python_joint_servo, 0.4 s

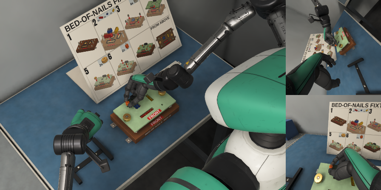R joints -67 142 45 120 23 -41 149, 487 -39 77, 14 56 -82, 97 -25 0, 2, tips 15 34 125, 16 57 125, 7 44 67, -10 41 59, -22 40 54. L joints 50 70 -50 123 82 -49 -42, 462 164 140, 44 1 -90, -17 98 -7, 46, tips 15 -17 124, 24 -78 126, 6 -78 126, -10 -40 66, -22 -39 60. Torso joints 313. Camera -102 498 1156, 42 -43 -80, -73 -68 -1
right.servo_j([-1.161, 2.470, 0.793, 2.097, 0.401, -0.724, 2.601])
right.gripper.move(0.002)
right.move_thumb(0.015, 0.034, 0.125)
right.move_index(0.016, 0.057, 0.125)
right.move_middle(0.007, 0.044, 0.067)
right.move_ring(-0.010, 0.041, 0.059)
right.move_little(-0.022, 0.040, 0.054)
left.servo_j([0.870, 1.219, -0.865, 2.147, 1.433, -0.852, -0.737])
left.gripper.move(0.046)
left.move_thumb(0.015, -0.017, 0.124)
left.move_index(0.024, -0.078, 0.126)
left.move_middle(0.006, -0.078, 0.126)
left.move_ring(-0.010, -0.040, 0.066)
left.move_little(-0.022, -0.039, 0.060)
torso.move(0.313)

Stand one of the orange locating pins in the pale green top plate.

right.servo_j([-1.168, 2.475, 0.796, 2.098, 0.396, -0.731, 2.606])
right.gripper.move(0.000)
right.move_thumb(0.016, 0.039, 0.123)
right.move_index(0.017, 0.052, 0.125)
right.move_little(-0.021, 0.040, 0.054)
left.move_thumb(0.014, -0.016, 0.125)
left.move_ring(-0.010, -0.040, 0.065)
